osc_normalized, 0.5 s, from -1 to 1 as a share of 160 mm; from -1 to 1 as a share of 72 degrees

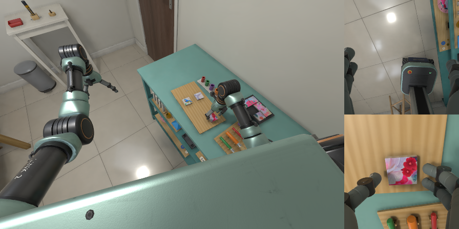R 428 -348 49, 0 0 -100, 21 -98 0, 59, tips 0 -39 146, 12 38 147, -12 38 147. L 656 237 161, 0 0 -100, 0 -100 0, 126, tips 0 75 145, 12 -74 147, -12 -74 147. Base. Camera 119 -17 727, 48 -12 -87, -25 -97 0

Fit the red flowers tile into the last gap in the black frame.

[0.003, -0.003, -0.104, 0.000, 0.001, 0.007, 0.47, 0.000, 0.054, 0.000, 0.000, -0.051, 0.000, 0.000, -0.051, 0.000, 0.000, 0.000, 0.000, 0.000, 0.000, 0.000, -1.00, 0.000, 0.000, 0.000, 0.000, 0.000, 0.000, 0.000, 0.000, 0.000, 0.000, 0.000, 0.000]
